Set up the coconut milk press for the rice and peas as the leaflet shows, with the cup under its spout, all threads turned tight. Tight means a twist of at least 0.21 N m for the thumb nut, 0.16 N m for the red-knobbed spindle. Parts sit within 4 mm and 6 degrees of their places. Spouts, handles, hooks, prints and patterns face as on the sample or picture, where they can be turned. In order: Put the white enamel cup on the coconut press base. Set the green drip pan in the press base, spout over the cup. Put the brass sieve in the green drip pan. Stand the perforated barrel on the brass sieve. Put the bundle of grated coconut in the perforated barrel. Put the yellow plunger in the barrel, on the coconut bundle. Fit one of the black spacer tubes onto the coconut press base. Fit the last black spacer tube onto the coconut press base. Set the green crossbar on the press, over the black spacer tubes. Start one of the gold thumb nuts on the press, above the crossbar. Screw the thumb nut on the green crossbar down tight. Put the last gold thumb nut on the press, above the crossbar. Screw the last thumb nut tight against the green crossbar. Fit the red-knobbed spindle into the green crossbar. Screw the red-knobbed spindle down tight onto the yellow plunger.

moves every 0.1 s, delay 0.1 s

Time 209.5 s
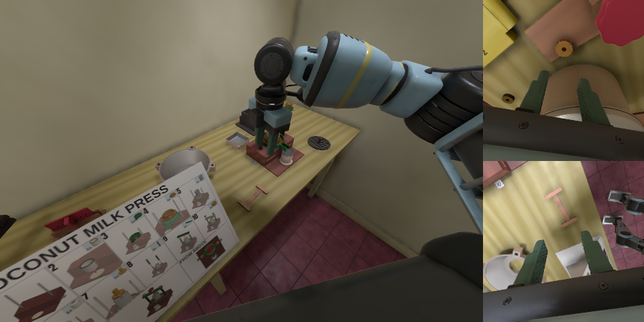C545 R514571338500600501549501413046e584526309 L301614224523597500502500600040e355541190 E488545

L498528498500499501500
L499514499
hold
hold
hold
hold
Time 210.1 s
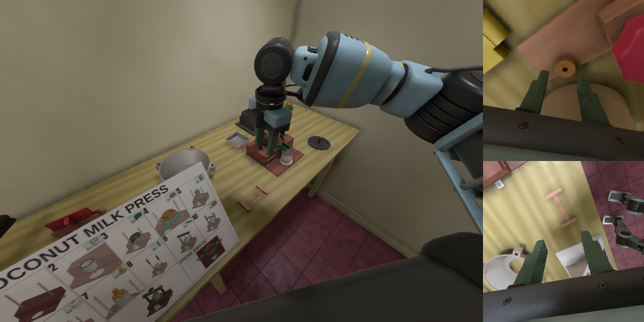C545 R514571338500600501549501413046e584526309 L300625224522597500501500600040e355545196 E488545

hold
hold
L501500501
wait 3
L500509500
L500518500500501500500
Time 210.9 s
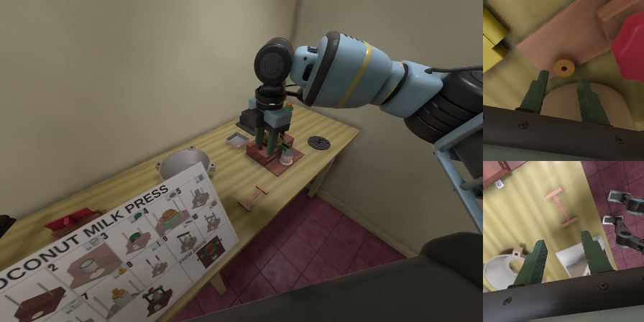C545 R514571338500600501549501413046e584526309 L300625224522597500501500600040e355545196 E488545

L500520500
L500517500
L500510500
hold
L500500499
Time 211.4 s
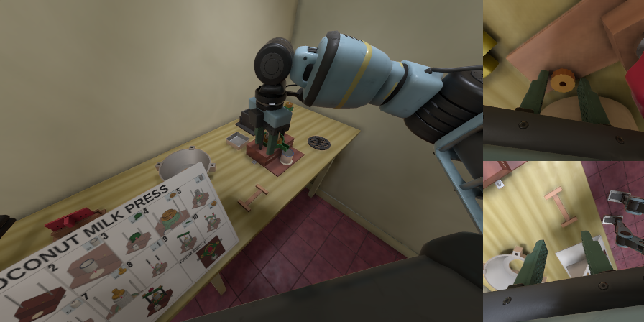C545 R514571338500600501549501413046e584526309 L300634224523597499502500600040e355549201 E488545

L500500499500500500480
L500500500
hold
hold
hold
